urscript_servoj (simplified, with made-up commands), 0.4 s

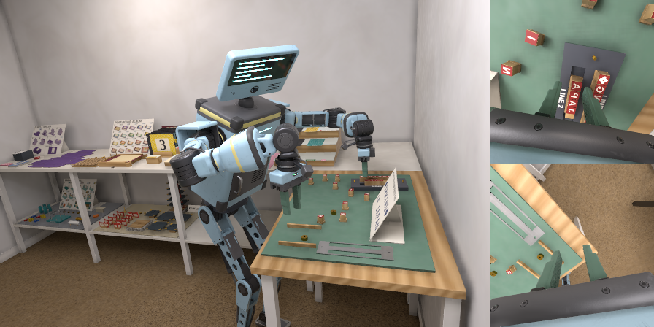R joints 114 54 -77 85 -90 104 39, 540 -373 215, 0 1 -100, -14 -99 -1, 36. L joints 99 57 -80 106 -98 90 67, 485 309 89, 3 0 -100, -33 94 -1, 35. Torso joints 446. Base. Camera 1053 -1119 633, -64 71 -29, 76 64 -11
right: servoj([1.9848, 0.9397, -1.3436, 1.4839, -1.5690, 1.8207, 0.6874])
right: rq_move(172)
left: servoj([1.7313, 1.0023, -1.3907, 1.8504, -1.7099, 1.5759, 1.1750])
left: rq_move(174)
set_torso([0.446])
set_base([0.000, 0.000, 0.0000])

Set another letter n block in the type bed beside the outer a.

right: servoj([1.9848, 0.9406, -1.3434, 1.4857, -1.5688, 1.8208, 0.6884])
left: servoj([1.7786, 0.7323, -1.4091, 1.8721, -1.6998, 1.6434, 0.8320])
left: rq_move(172)
set_base([0.000, 0.000, -0.0001])
